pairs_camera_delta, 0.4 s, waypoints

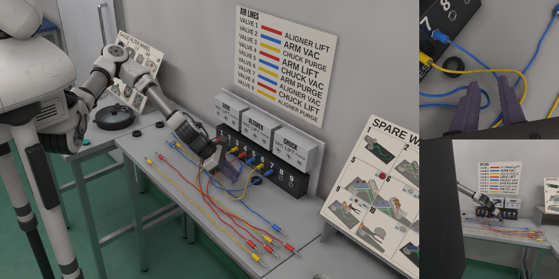R 85 123 1343, 70 65 30, -16 55 -82, 23. Camera 917, -1 -83 -55

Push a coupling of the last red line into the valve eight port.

position x=+38 y=+87 z=-111 rotation rx=-0.1 ry=+22.4 rz=+14.4
